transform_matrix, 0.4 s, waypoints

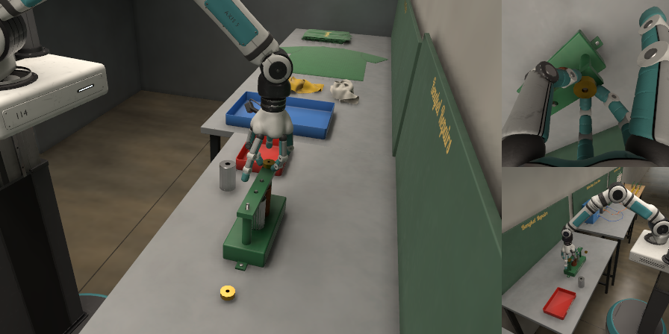R 595 282 154, 0 -1 -100, 100 7 0, 26, tips 0 -22 145, 94 -30 143, 11 17 146, -11 16 146, -93 -31 143. Base. Camera 909 -592 676, -33 80 -50, 92 40 3
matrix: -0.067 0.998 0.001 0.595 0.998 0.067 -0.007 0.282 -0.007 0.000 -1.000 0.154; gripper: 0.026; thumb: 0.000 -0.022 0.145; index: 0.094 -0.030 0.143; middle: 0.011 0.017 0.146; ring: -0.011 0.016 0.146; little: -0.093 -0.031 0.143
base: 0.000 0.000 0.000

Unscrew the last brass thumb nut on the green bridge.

matrix: -0.798 0.602 -0.007 0.593 0.602 0.798 -0.004 0.281 0.003 -0.007 -1.000 0.155; gripper: 0.011; thumb: 0.000 -0.012 0.140; index: 0.089 -0.028 0.145; middle: 0.005 0.006 0.140; ring: -0.004 0.006 0.140; little: -0.091 -0.030 0.145
